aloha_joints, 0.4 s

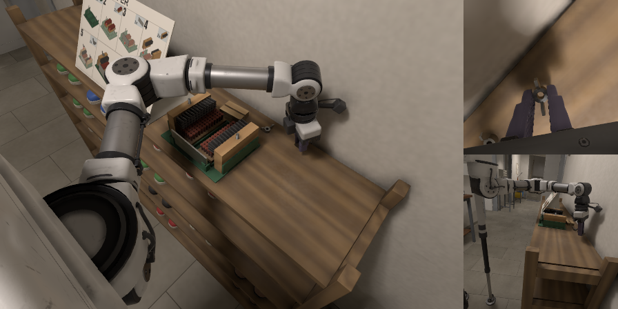R joints -53 94 86 106 90 80 160, 769 -27 36, 19 -12 -97, -56 -83 -1, 18. Torso joints 688. Base. Camera 265 -187 595, 48 38 -79, 66 -75 4
[-0.928, 1.640, 1.506, 1.853, 1.569, 1.403, 2.799, 0.16, 0.688, 0.000, 0.000, 0.000]

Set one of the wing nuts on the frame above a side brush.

[-1.043, 1.753, 1.414, 1.865, 1.409, 1.533, 2.349, 0.00, 0.688, 0.000, 0.000, 0.000]
